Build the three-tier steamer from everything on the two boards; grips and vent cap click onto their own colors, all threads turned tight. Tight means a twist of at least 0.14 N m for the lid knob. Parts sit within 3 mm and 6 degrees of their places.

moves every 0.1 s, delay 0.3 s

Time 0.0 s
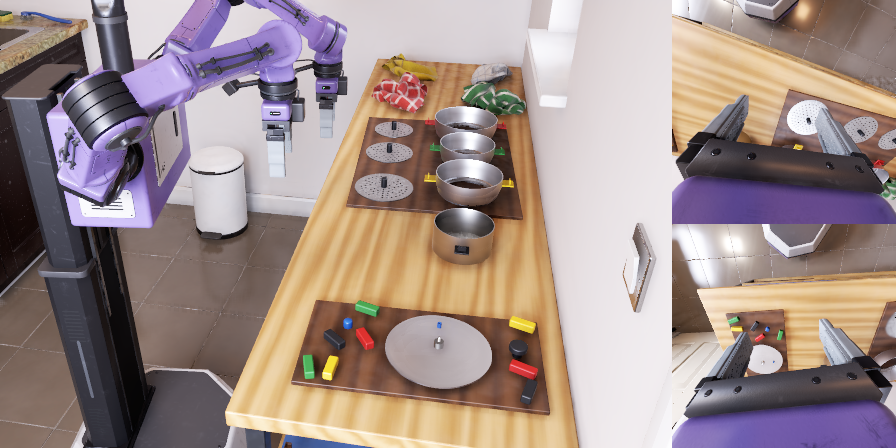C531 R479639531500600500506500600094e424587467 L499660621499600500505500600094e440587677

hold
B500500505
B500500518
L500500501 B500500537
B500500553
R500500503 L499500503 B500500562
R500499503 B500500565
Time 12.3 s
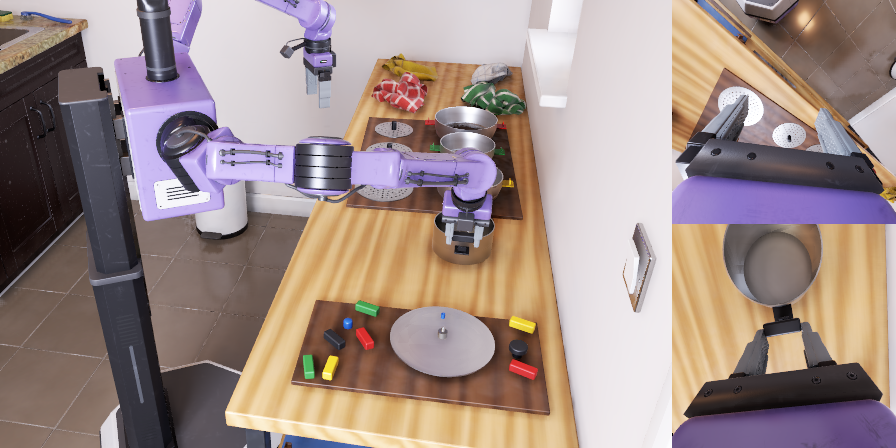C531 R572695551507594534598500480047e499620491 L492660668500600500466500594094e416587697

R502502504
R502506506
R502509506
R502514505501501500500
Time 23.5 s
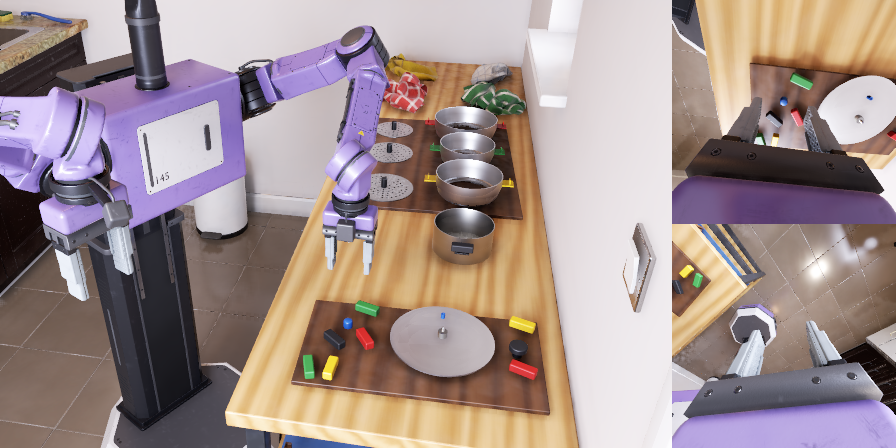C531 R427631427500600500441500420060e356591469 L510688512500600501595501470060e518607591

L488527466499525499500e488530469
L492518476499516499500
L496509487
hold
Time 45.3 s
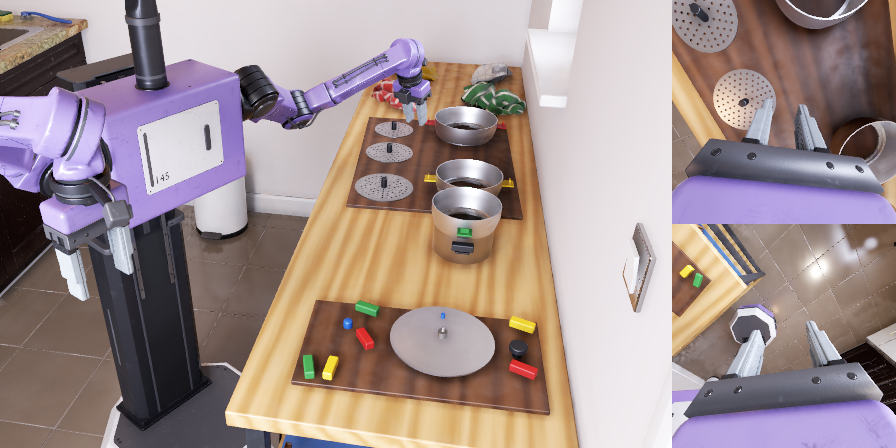C531 R427631427500600500441500420060e356591469 L562689701521595522578498437034e475672676

L481524567505495498500e491501502
L478521565505495498500e492498504
L477517560504496498500e493495505
L479511549e494495504
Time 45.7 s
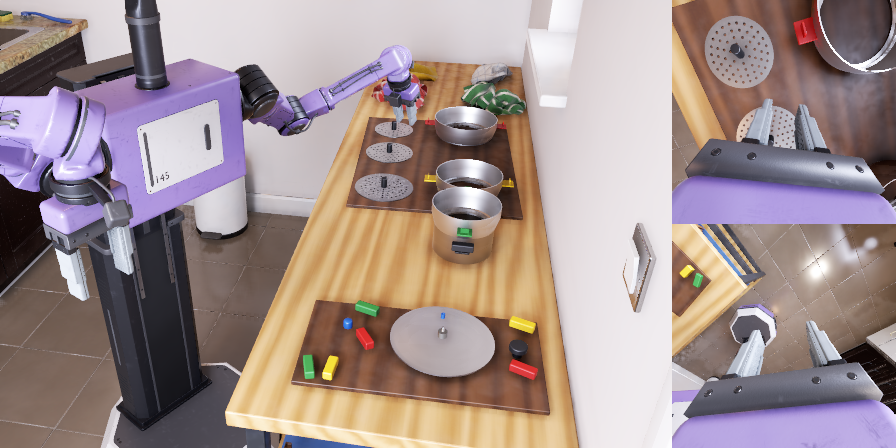C531 R427631427500600500441500420060e356591469 L557697721522593528581499442034e472674676

L482507535503498499500e495496504
L489503520
hold
L499499503501500500500
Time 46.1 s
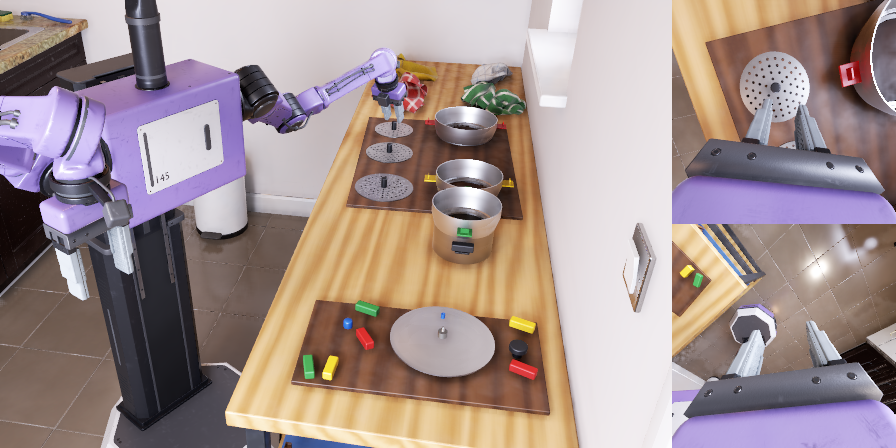C531 R427631427500600500441500420060e356591469 L550703740522592532584499445034e470673677

L500499501
hold
hold
L503501501
L505503502
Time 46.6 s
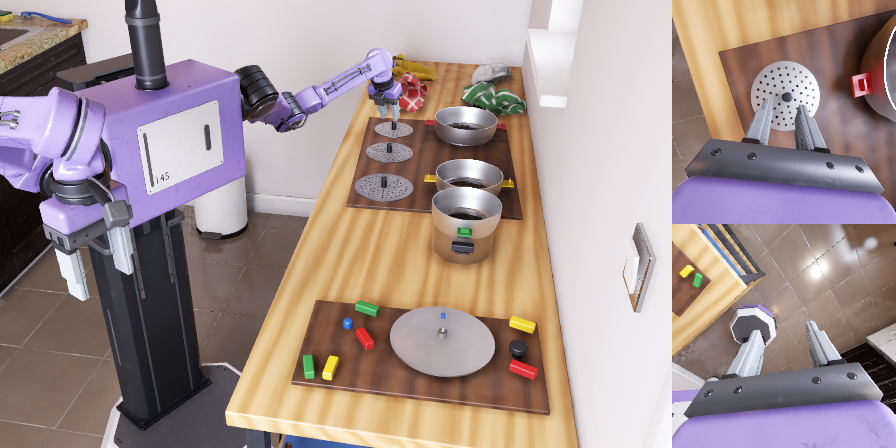C531 R427631427500600500441500420060e356591469 L548703743522592534584499446034e469672678

L507509505
L507515506500501501500
L507519507
L506519508
L504517507e507500498
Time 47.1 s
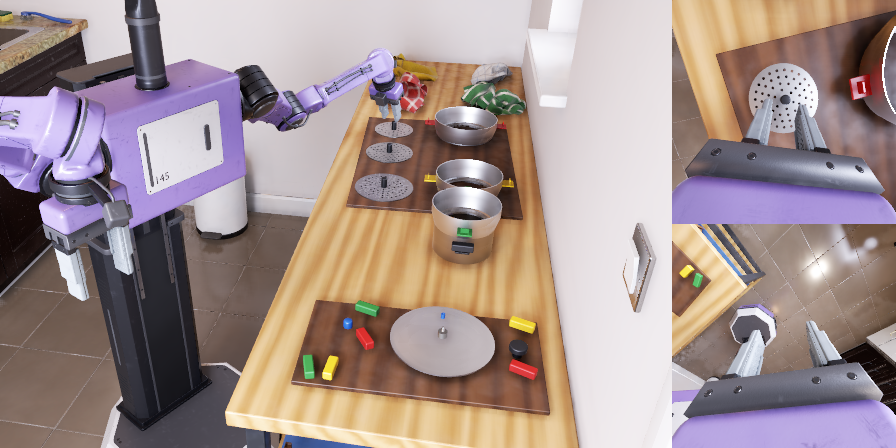C531 R427631427500600500441500420060e356591469 L550704744522592534584499446034e471671678

L502512505
L501507502
hold
hold
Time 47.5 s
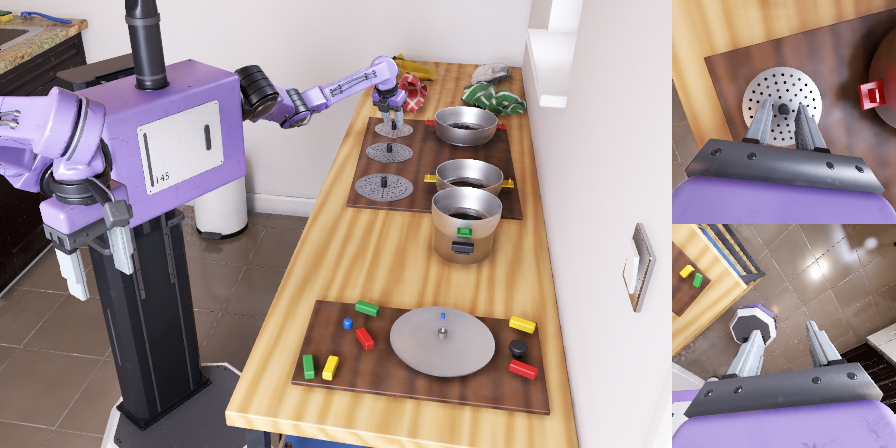C531 R427631427500600500441500420060e356591469 L552711747522592533584500445034e474670678

L500500500500500500466
hold
hold
hold
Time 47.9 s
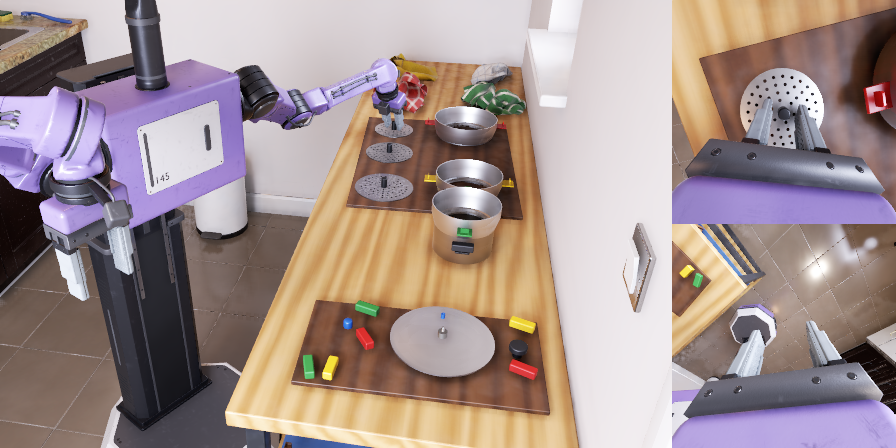C531 R427631427500600500441500420060e356591469 L552712747522592533584500445034e474670678

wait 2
L500494500
L500488498
L501483491
L503482481e495506498
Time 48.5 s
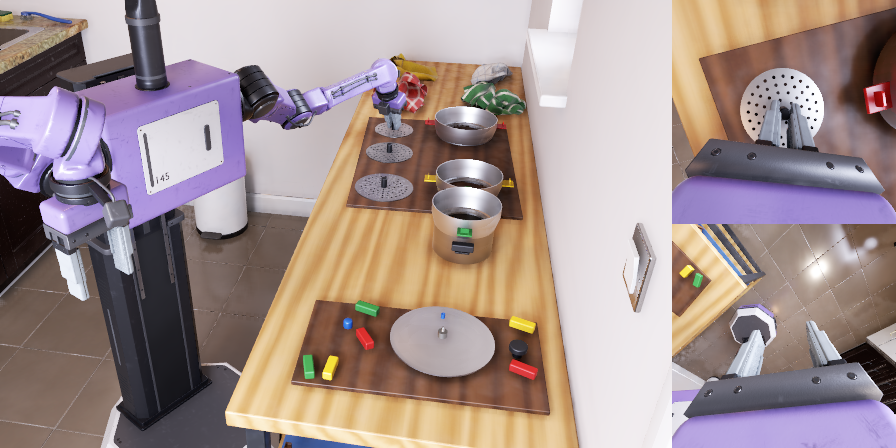C531 R427631427500600500441500420060e356591469 L552712747522592533584500445015e474670678

L506480464e492512494
L509477449e491515492
L510477439500499500500e492515492
L511478434e495514492
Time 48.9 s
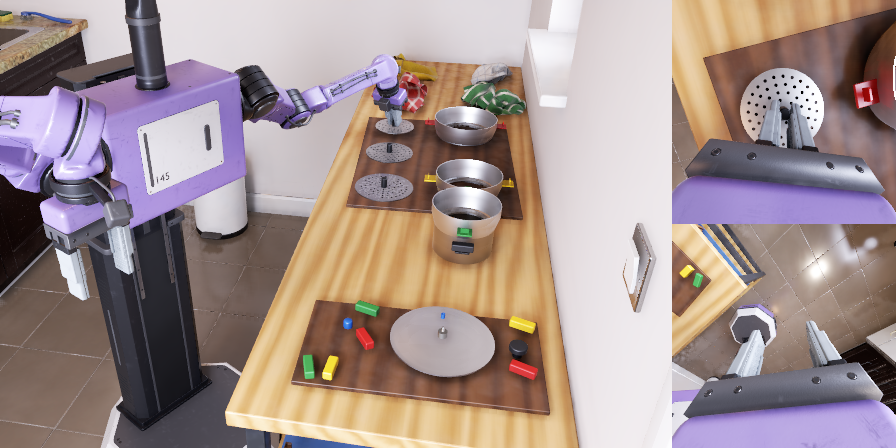C531 R427631427500600500441500420060e356591469 L553707743522592534584500445015e472672677

L511479433e499511493
L512480433e502508494
L512481433499500500500e502498501
L512482433e503489507
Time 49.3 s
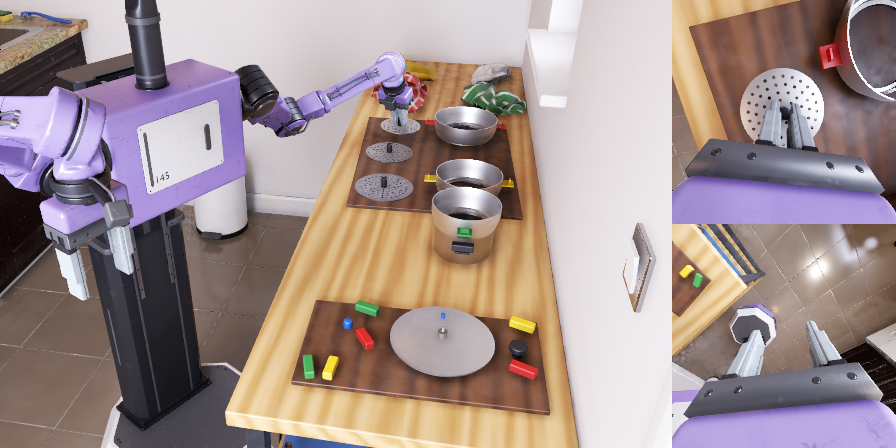C531 R427631427500600500441500420060e356591469 L555700726522591534584500446015e470676675

L511482432e506486508
L511483431e512485506
L511484431499499500500e518484505
L512484431e522479506
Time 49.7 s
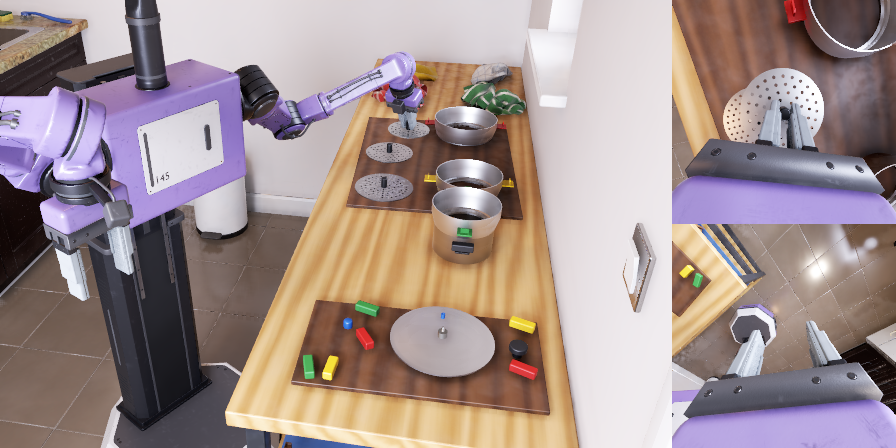C531 R427631427500600500441500420060e356591469 L559694703522591534584500446015e470676675

L512485431e526474506
L512485431e530469505
L511485431e534466502
L511486431
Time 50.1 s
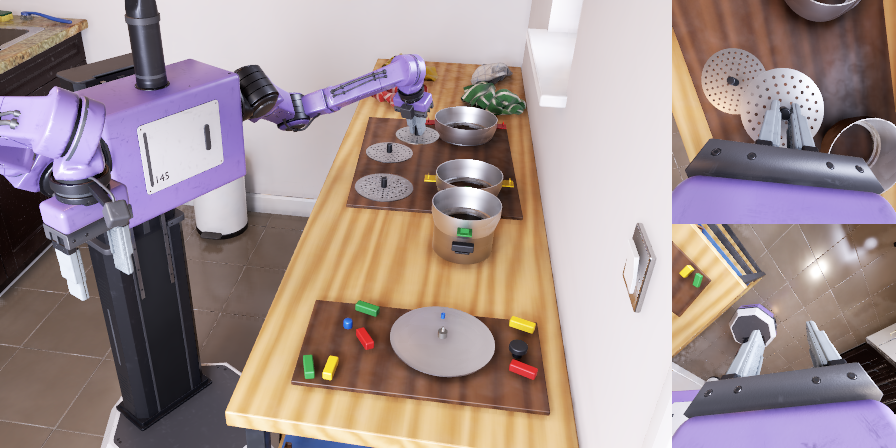C531 R427631427500600500441500420060e356591469 L563688680522591534585500447015e475671677

L511487431
L511488431499499500500
L511488431
L512488430
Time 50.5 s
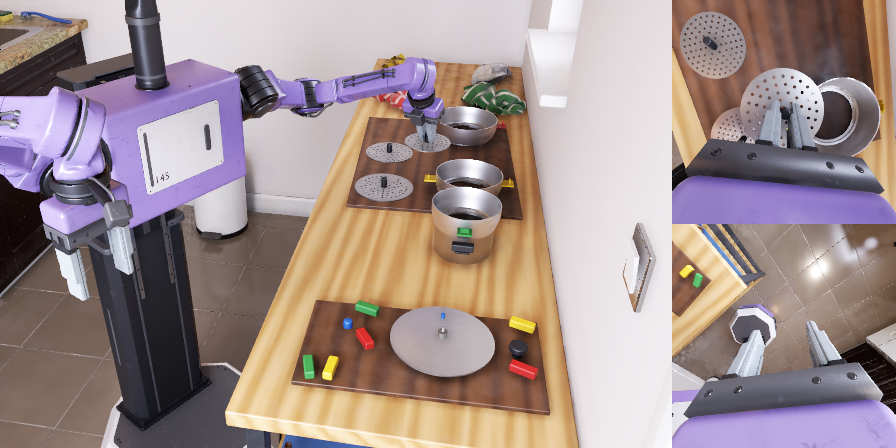C531 R427631427500600500441500420060e356591469 L567683654522591535585500447015e489656678

L512490429
L511491429
L511492430
L511494430499500500500
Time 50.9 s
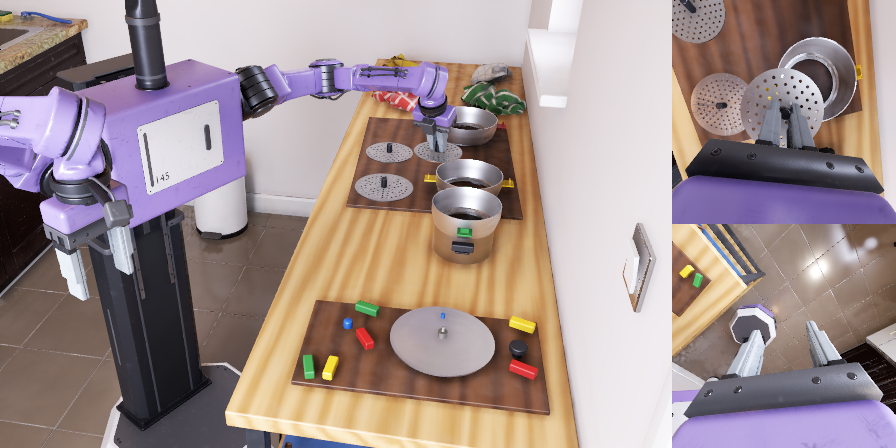C531 R427631427500600500441500420060e356591469 L571679631521591535585500448015e504640670

L512496430
L512499430
L511504432
L510508437
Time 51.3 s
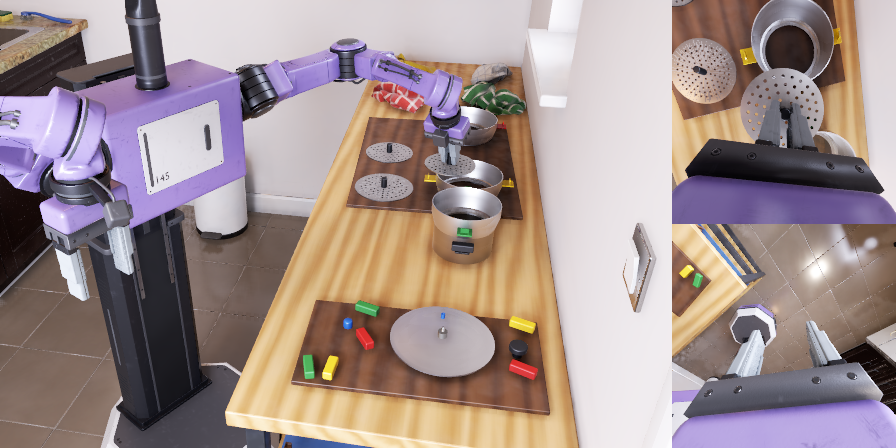C531 R427631427500600500441500420060e356591469 L574677610521591535585500448015e514629659

L508510451
L505510466
L503507482
hold
